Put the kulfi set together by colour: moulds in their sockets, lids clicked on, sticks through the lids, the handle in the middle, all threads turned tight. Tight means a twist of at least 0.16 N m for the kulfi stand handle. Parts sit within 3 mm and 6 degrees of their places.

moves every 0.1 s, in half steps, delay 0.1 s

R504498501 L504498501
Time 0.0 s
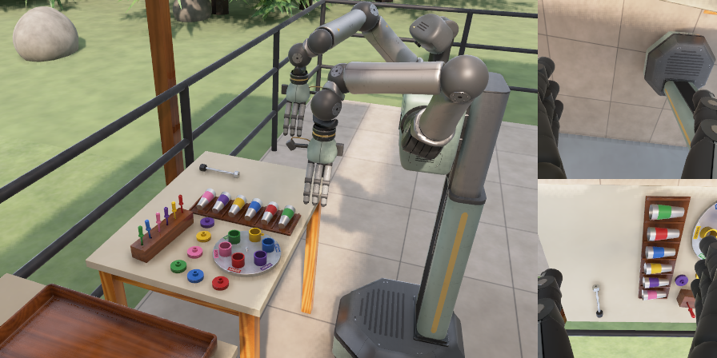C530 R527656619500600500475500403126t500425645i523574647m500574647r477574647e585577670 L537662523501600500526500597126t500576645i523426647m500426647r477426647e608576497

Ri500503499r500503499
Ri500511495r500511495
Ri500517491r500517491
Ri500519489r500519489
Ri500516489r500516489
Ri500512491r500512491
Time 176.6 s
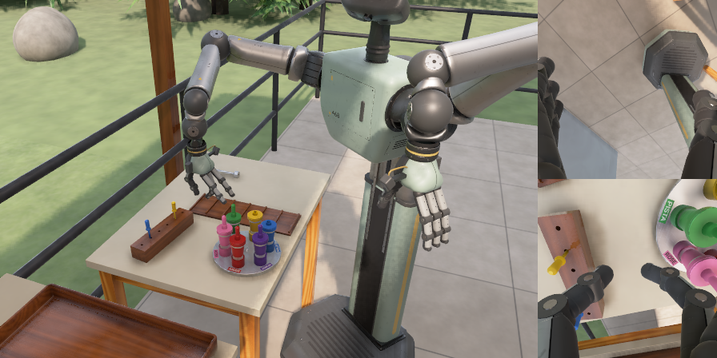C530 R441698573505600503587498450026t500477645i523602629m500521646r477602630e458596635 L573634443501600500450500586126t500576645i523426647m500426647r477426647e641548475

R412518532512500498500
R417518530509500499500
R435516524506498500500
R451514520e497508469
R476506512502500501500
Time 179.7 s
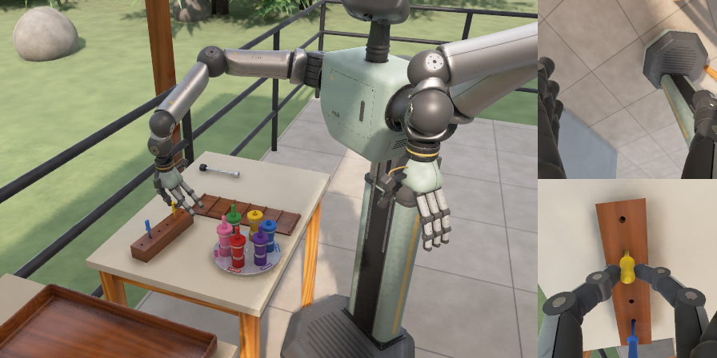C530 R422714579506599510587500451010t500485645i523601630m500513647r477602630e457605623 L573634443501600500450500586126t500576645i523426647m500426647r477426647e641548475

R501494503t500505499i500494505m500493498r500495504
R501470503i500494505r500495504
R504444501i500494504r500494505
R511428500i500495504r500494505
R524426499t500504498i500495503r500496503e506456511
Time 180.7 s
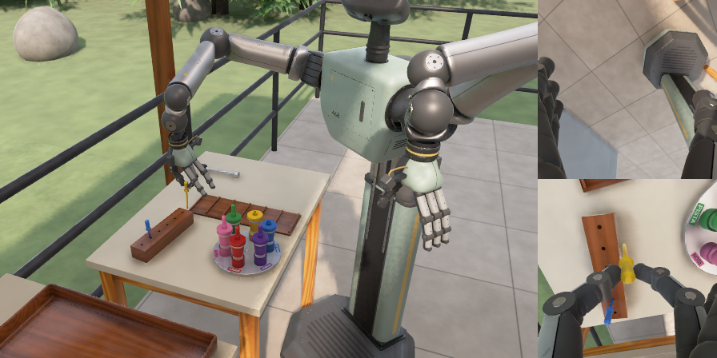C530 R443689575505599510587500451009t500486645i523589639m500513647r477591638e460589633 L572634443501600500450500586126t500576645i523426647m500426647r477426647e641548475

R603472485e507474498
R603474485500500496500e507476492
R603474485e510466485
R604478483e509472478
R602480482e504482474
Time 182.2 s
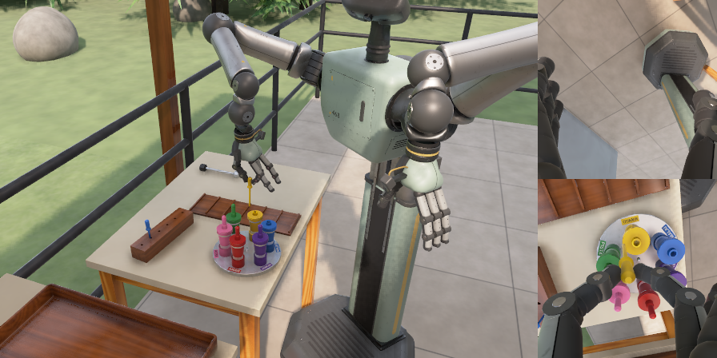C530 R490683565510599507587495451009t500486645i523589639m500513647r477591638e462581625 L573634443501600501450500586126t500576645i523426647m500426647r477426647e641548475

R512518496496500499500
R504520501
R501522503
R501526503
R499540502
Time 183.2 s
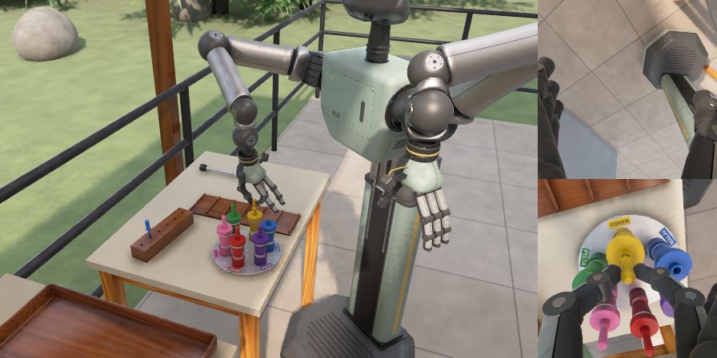C530 R492703564512599505587492451009t500486645i523589639m500513647r477591638e458594619 L573634443501600501450500586126t500576645i523426647m500426647r477426647e641548475

R501510503
hold
hold
R501500503t500502500m500495498r500502498
Rt500501500m500498499r500501499
Rt500499500m500501500r500501500
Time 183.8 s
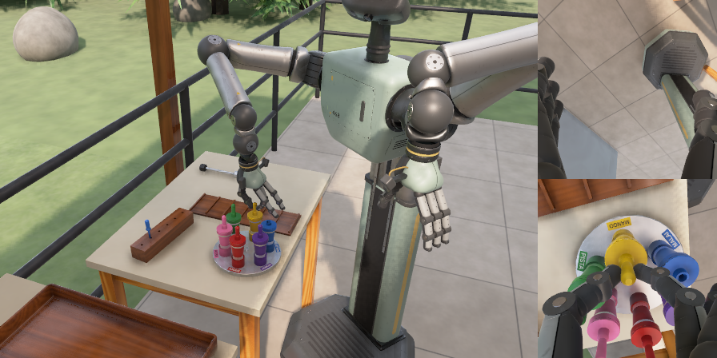C530 R492705564511599505587492451009t500486645i523589639m500513647r477589640e458595619 L573634443501600501450500586126t500576645i523426647m500426647r477426647e641548475

hold
Rm500501500
Rt500499500m500501500
Rt500496500m500503500
Rt500493500i500504497m500507500r500503498
Ri500509494r500507495
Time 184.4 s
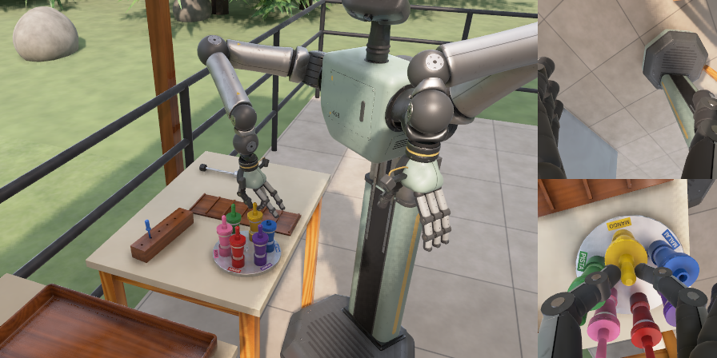C530 R492705564511599505587492451017t500482645i523590638m500517647r477592638e458595619 L573634443501600501450500586126t500576645i523426647m500426647r477426647e641548475

Ri500509494r500508493
Ri500508494r500507494
Ri500505496
R499496502t500499500i500504497
R497474501r500504496
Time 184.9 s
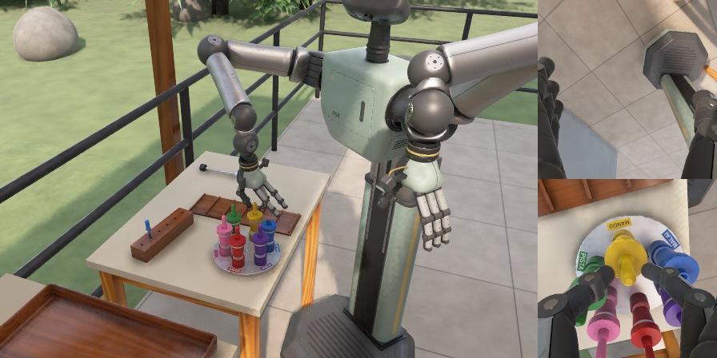C530 R492705564511599505587492451025t500478645i523601631m500521647r477599633e458595619 L573634443501600501450500586126t500576645i523426647m500426647r477426647e641548475

R489454500
R462450498499500502500r500504496
R431456494i500501499r500504496
R409472490499502504500e506480513
R399488488e502488505
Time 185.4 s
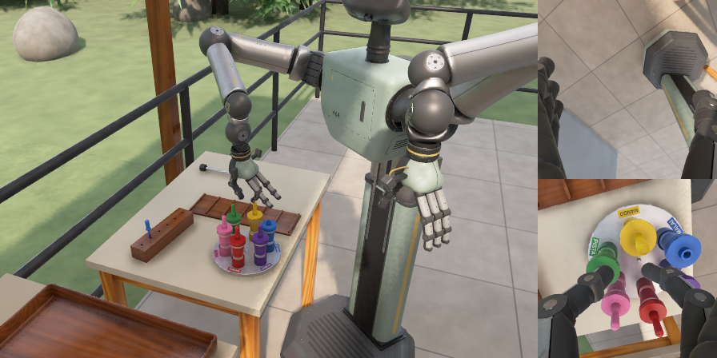C530 R478694562510599504587493451026t500478645i523602630m500521647r477599633e459588624 L573634443500600500450500586126t500576645i523426647m500426647r477426647e641548475

R397498487499500504500e501496498
R397502489498500506500r500504496e501498492
R399506488498500506500
R397508487498500506500
R399512488498500506500
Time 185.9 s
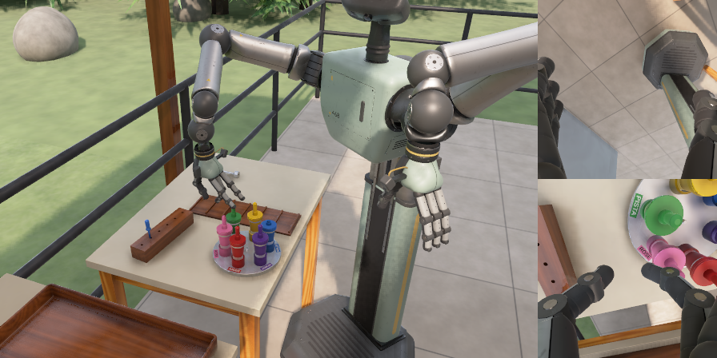C530 R449695558506600502587496451026t500477645i523601630m500521647r477598633e459589621 L573634443501600500450500586126t500576645i523426647m500426647r477426647e641548475

R399514488497500507500r500504496
R399516488e495536464
R399518488498500506500
R399520488498500506500
R404518488498500506500r500504496e504550435
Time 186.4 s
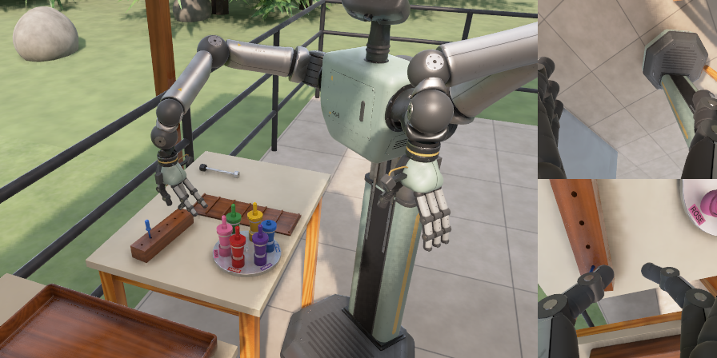C530 R423699555503600501587498451026t500477645i523601630m500521647r477598633e459597610 L572634443501600500450500586126t500576645i523426647m500426647r477426647e641548475

R420518490e508548436
R442516494499502504500
R468506498
R491498501r500504496
hold
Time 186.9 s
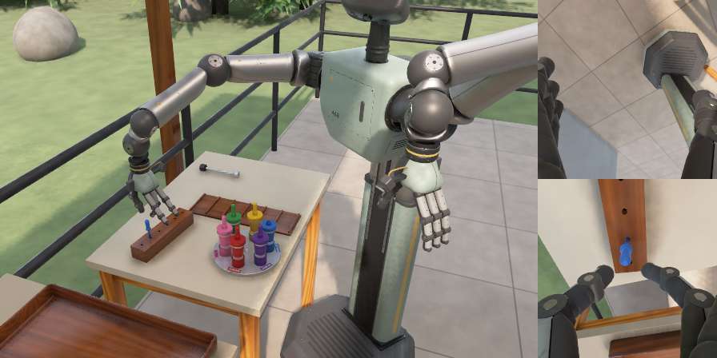C530 R407703552501600500587499450026t500477645i523601630m500521647r477598633e460605599 L572634442501600501450500586126t500576645i523426647m500426647r477426647e641548475

hold
hold
Rr500504496
R499508502
R499522502e503530486
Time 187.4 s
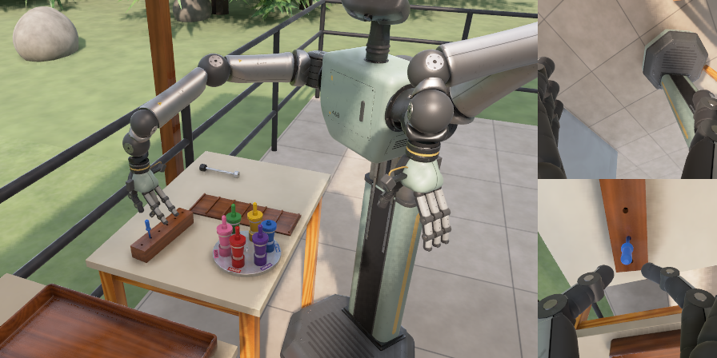C530 R407704552500600500587500450026t500477645i523601630m500521647r477597634e460605599 L573634443501600501450500586126t500576645i523426647m500426647r477426647e641548475

R499534502e507538483
R499538502r500504497e504536480
R501534503e506530485
R503524503e506524491
R503512503r500504496
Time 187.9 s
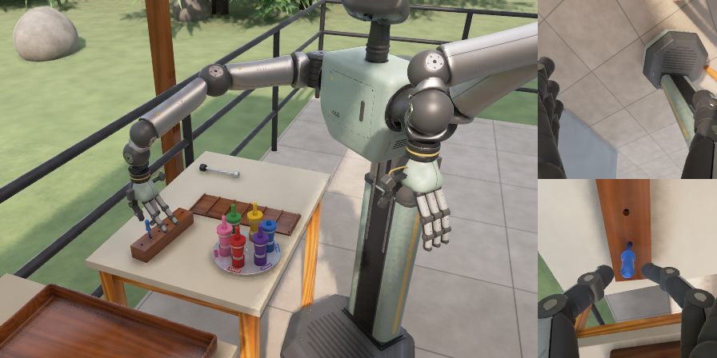C530 R406713552500600500587500450026t500477645i523601630m500521647r477599632e461613597 L572634443501600501450500586126t500576645i523426647m500426647r477426647e641548475

R503504503
Rr500504497
Rr500502498
Rr500503497
Rt500504500m500495500
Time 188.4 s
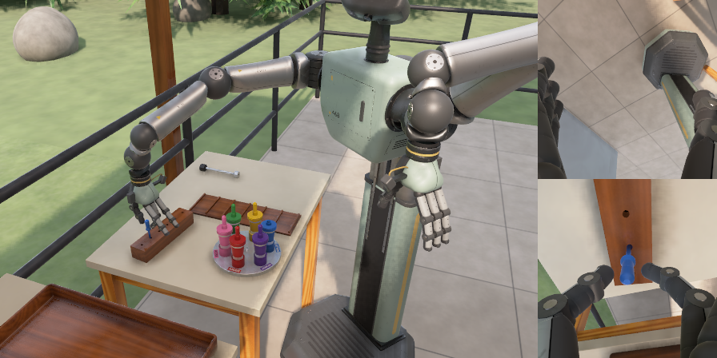C530 R406714552500600500587500450026t500477645i523601630m500521647r477601630e461614597 L573634443501600501450500586126t500576645i523426647m500426647r477426647e641548475

R503498503t500505500m500494500
Rt500505500m500494500
R502498505t500505500m500494500
Rt500505500m500494500
Rt500505500m500495500
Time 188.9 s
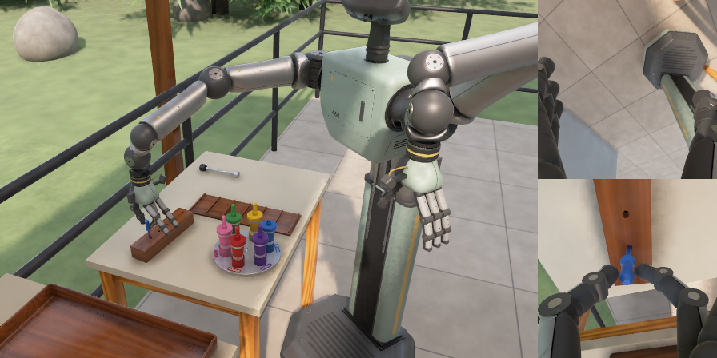C530 R406714552500600500587500450012t500484645i523601630m500513647r477603629e461613597 L573634443501600501450500586126t500576645i523426647m500426647r477426647e641548475

Rt500501500m500498499
Rt500503499i500499500m500493497r500497502
R503484503t500503498i500497502r500494505
R503456503t500505498i500496503m500492497
R507434503i500498501r500495504
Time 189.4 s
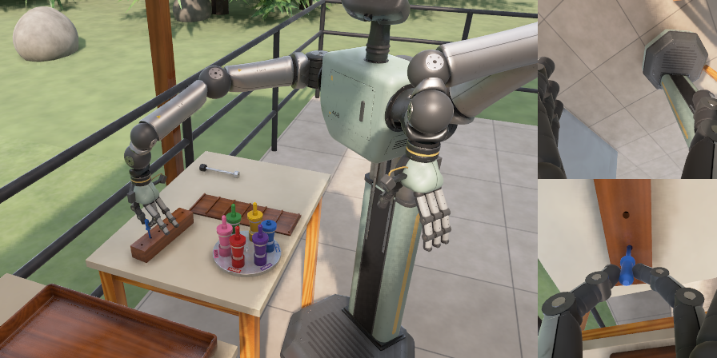C530 R406710552500600500587500450009t500485645i523595636m500512647r477598633e460611598 L572634443501600501450500586126t500576645i523426647m500426647r477426647e641548475

R516430504r500494504
R539438505i500502498r500494504
R571448506502500501500
R592456506r500497502
R604462504i500504497r500497502e497466551
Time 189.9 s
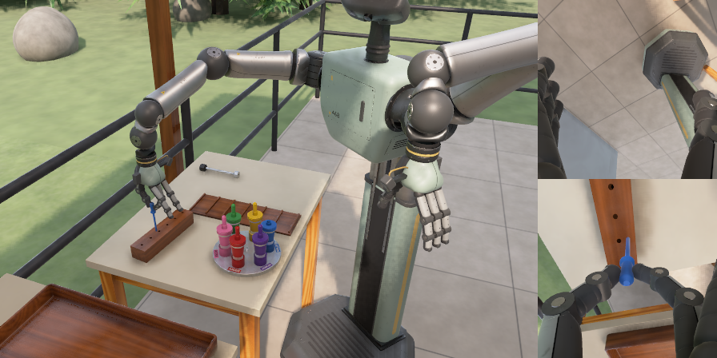C530 R418695552499600500587501450009t500485645i523591639m500512647r477591637e458598612 L573634443501600501450500586126t500576645i523426647m500426647r477426647e641548475

R606470505e502464539
R607474506e505460530
R608476504
R608478504502500501500e507470509
R608480504e509466499
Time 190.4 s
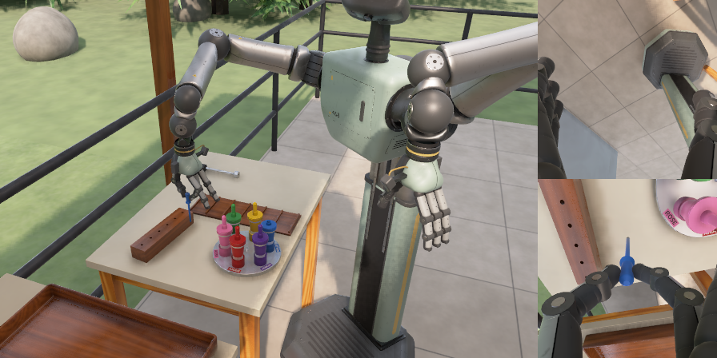C530 R449687553498600501587502450009t500485645i523592638m500512647r477589639e459588621 L573634443501600501450500586126t500576645i523426647m500426647r477426647e641548475

R610482505e509472495
R608484504
R606484503
R608484504e514468469
R608484504e519458462
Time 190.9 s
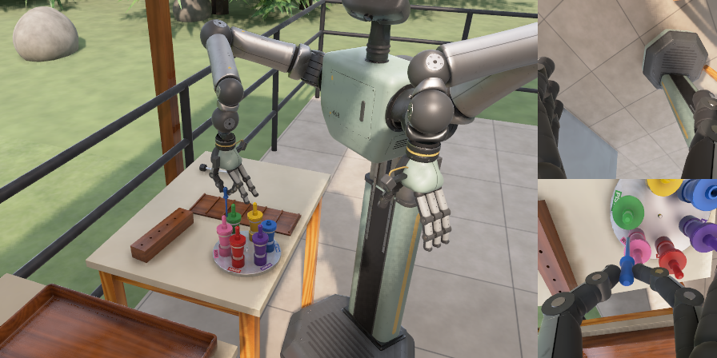C530 R479682554498600501587502450009t500485645i523592638m500512647r477589639e462581618 L572634443501600501450500586126t500576645i523426647m500426647r477426647e641548475

R599486505503500499500
R580492504
R551496503
R522498504
hold
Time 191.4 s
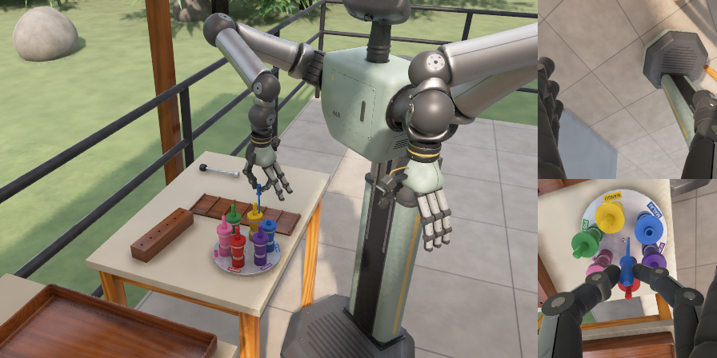C530 R497680554498600503587503450009t500485645i523592638m500512647r477589639e464577610 L573634442501600501450500586126t500576645i523426647m500426647r477426647e641548475

hold
hold
R516506493498500499500
R530514484496500499500
R532518485497498497500
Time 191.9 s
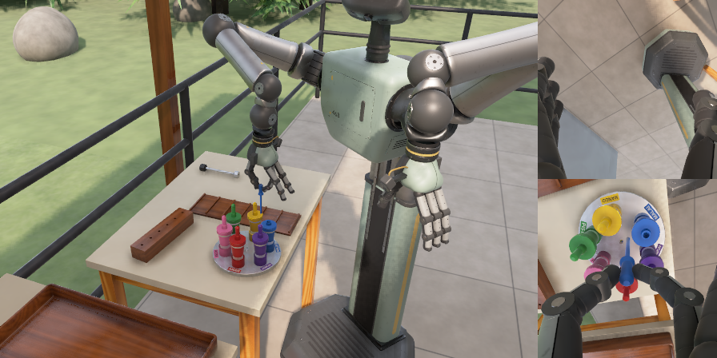C530 R500682552499600502587502450009t500485645i523592638m500512647r477589639e464579607 L573634443501600500450500586126t500576645i523426647m500426647r477426647e641548475

R523516490
R512518496
R504520501
R500520504
R500526504e497514492
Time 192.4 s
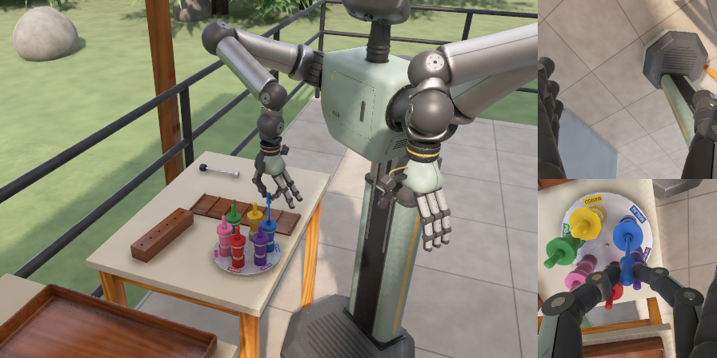C530 R503687550500600501587500451009t500485645i523592638m500512647r477589639e464583603 L573634443501600501450500586126t500576645i523426647m500426647r477426647e641548475

R501540503e498522484
R502554501
R501558503
R500552504
R500540504
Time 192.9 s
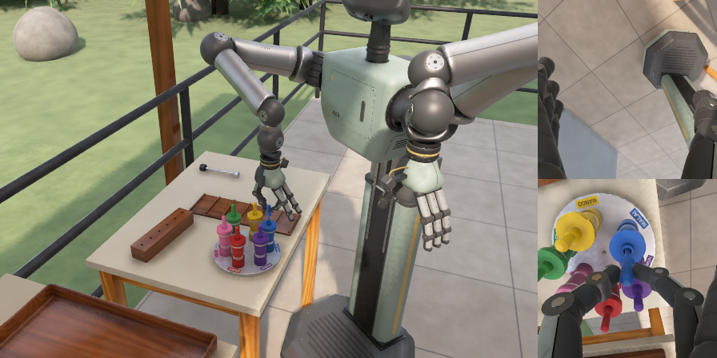C530 R503701550500600501587500451009t500485645i523592638m500512647r477589639e462592598 L573634442501600501450500586126t500576645i523426647m500426647r477426647e641548475

R501526503
R501512503
hold
Rm500495498
hold
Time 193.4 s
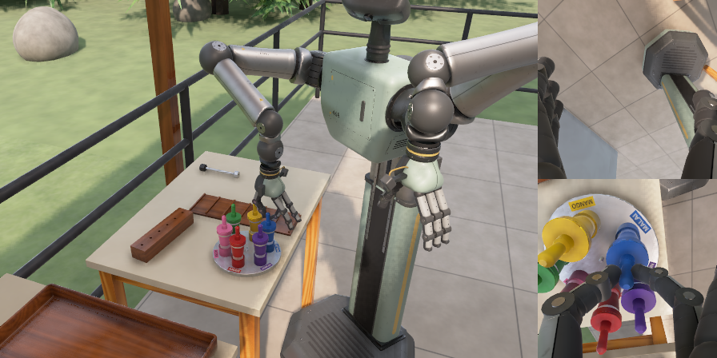C530 R503705550500600501587500451008t500485645i523592638m500511646r477589639e462595598 L573634443501600501450500586126t500576645i523426647m500426647r477426647e641548475

Rt500503499i500502498m500496499
Rt500501500i500501499m500498500
Rt500499500i500501500m500501500
hold
Rt500499500
Rt500498500i500501500m500501500
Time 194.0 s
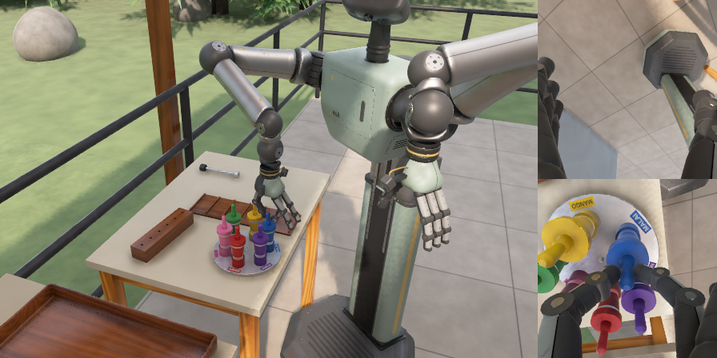C530 R503705550500600501587500451011t500484645i523592638m500513647r477589639e462595598 L573634443501600501450500586126t500576645i523426647m500426647r477426647e641548475

Rt500496500i500499501m500503500
Rt500493500i500503498m500508500r500504497
Ri500507495r500509494
Rt500496500i500509493r500509494
Ri500507494r500507495
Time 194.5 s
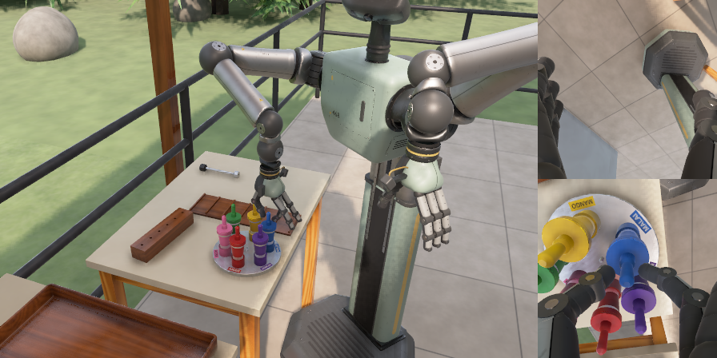C530 R503705550500600501587500451024t500478645i523596635m500520647r477596634e462595598 L573634443501600501450500586126t500576645i523426647m500426647r477426647e641548475

Rr500505496
R501496503i500504496r500504497
R501482503
R501466503r500501499
R500452504i500502498
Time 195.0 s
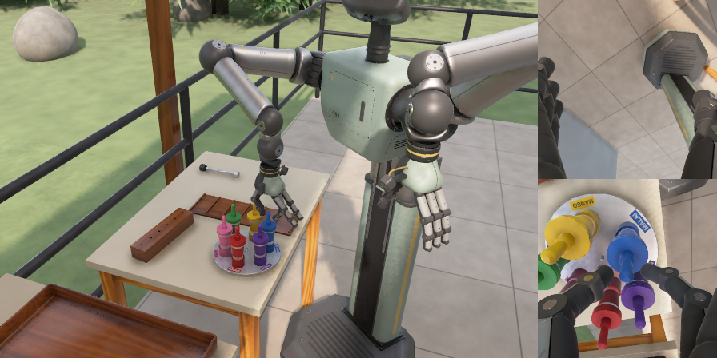C530 R503700550500600501587500451026t500477645i523598633m500521647r477601630e462592599 L573634443501600501450500586126t500576645i523426647m500426647r477426647e641548475

R501446503r500501499e504458517
R501452503r500503497e506462513
R501468503i500505495e506474507
R501484503e500490506
Re499500502
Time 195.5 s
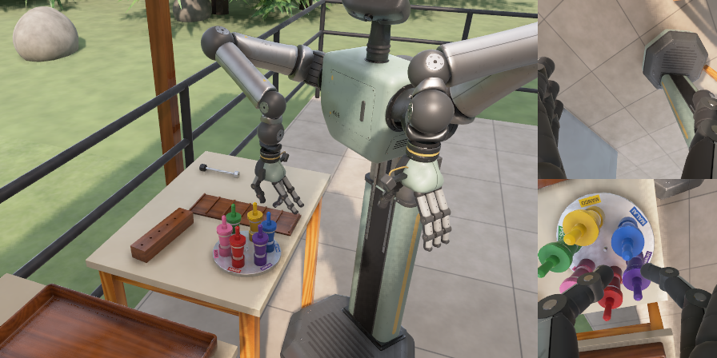C530 R503691550500600501587500451026t500477645i523598634m500521647r477601631e464585602 L573634443501600501450500586126t500576645i523426647m500426647r477426647e641548475

hold
hold
B500500499
R501498503 B499501491
B497502475
B496504458
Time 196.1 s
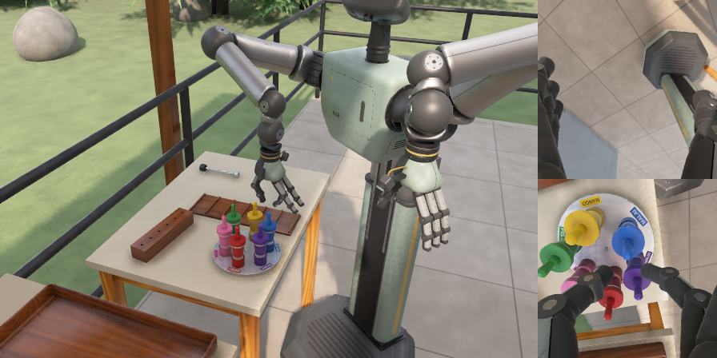C530 R503691553500600501585500448026t500477645i523598633m500521647r477601631e465585606 L569634443500600501453500588126t500576645i523426647m500426647r477426647e638548473

B495505446
B494506438
B493506435
B493506437
B494505446
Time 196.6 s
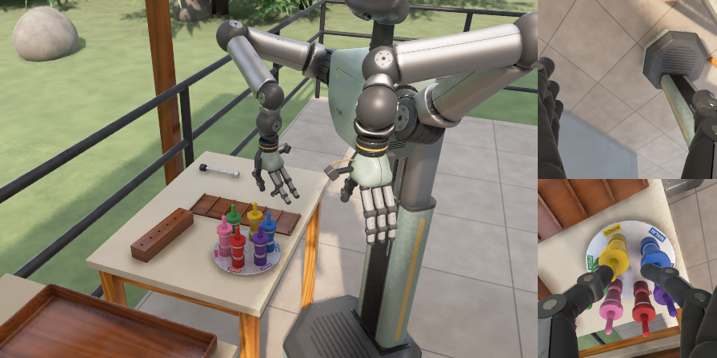C530 R503691570501600501573500431026t500477645i523598633m500521647r477601631e478585632 L544634449501600500472500596126t500576645i523426647m500426647r477426647e616548464

B496504457
B498503473
B499501489
hold
hold
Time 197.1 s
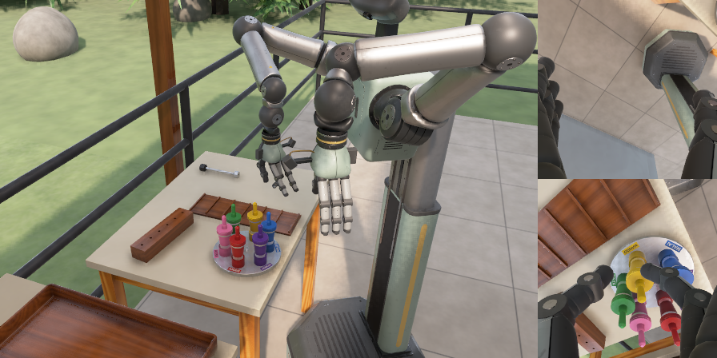C530 R504691579501600501565500424026t500477645i523598633m500521647r477601631e484585641 L532634454501600500483500598126t500576645i523426647m500426647r477426647e607548461

hold
hold
hold
hold
R485504526500506500500t500499500m500502500
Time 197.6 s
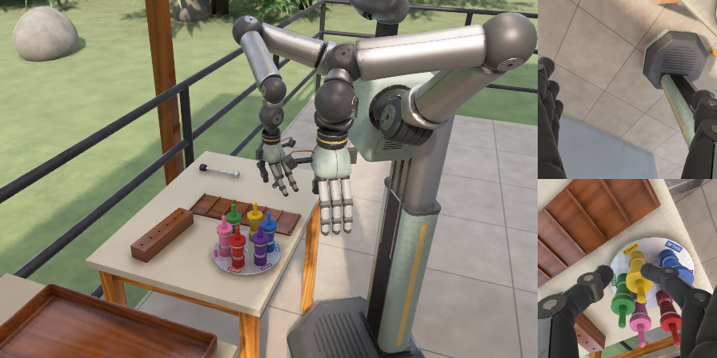C530 R504691580501600501564500424026t500477645i523598633m500521647r477601631e484585641 L532634454501600500482500598126t500576645i523426647m500426647r477426647e607548461

R468510554500512500500t500495500m500506500
R455514577500516500500t500492500m500509500
R447518586500520500500t500491500m500508500
R445520590500522500500t500494500e522516592
R443522589499524502500e528514588
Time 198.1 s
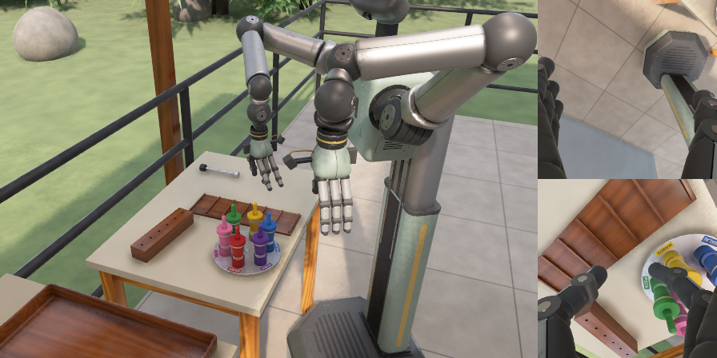C530 R491696599501600501552500414043t500469645i523598633m500530647r477601631e488589663 L532634455501600500482500598126t500576645i523426647m500426647r477426647e607548461

R444520588499526502500e530516581
R443522591500526500500e533520575
R443522589500526500500e532520566
R446522588502526501500e530524559
R444522588501528503500e531538557
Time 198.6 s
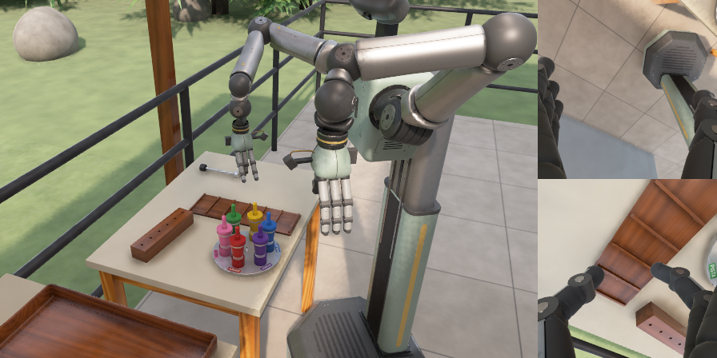C530 R474703626501600500526500404045t500468645i523598633m500530647r477601631e497594684 L532634454501600500482500598126t500576645i523426647m500426647r477426647e607548461

R443524589499528502500
R443524589500528500500
R444524588502528501500
R445524586501528503500
R445524586501526503500e511530515
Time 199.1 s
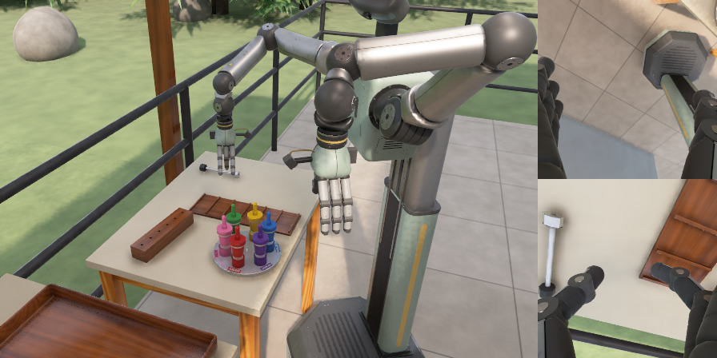C530 R457710650500600500499500400045t500468645i523598633m500530647r477601631e504602694 L532634455501600500482500598126t500576645i523426647m500426647r477426647e607548461

R444526588500526500500
R444526588500526500500
R443526585501526503500
R445528586501524503500
R445528584501522503500
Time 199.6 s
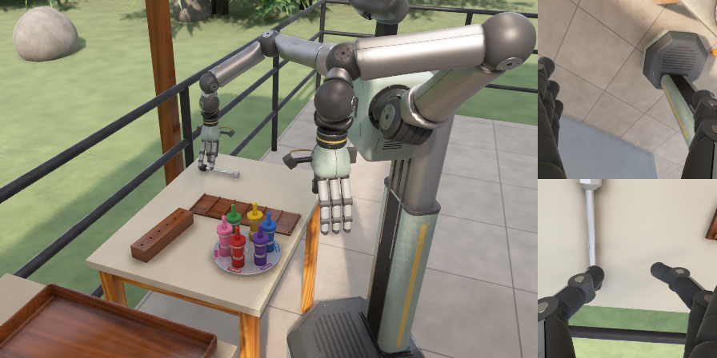C530 R443717672501600499478500403045t500468645i523598633m500530647r477601631e504609694 L532634455501600500482500598126t500576645i523426647m500426647r477426647e607548461

R447530580501522503500
R458530563501518503500
R472528545502512501500
R487516523
R497504507
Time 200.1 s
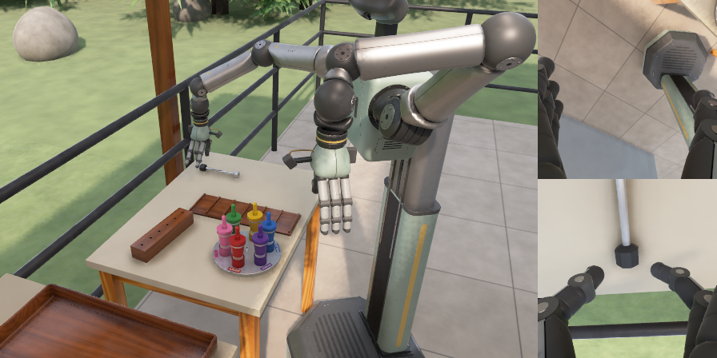C530 R433725687500600500465500407045t500468645i523598633m500530647r477601631e498616688 L532634455501600500482500598126t500576645i523426647m500426647r477426647e607548461

hold
hold
hold
hold
R501498498
R501498496
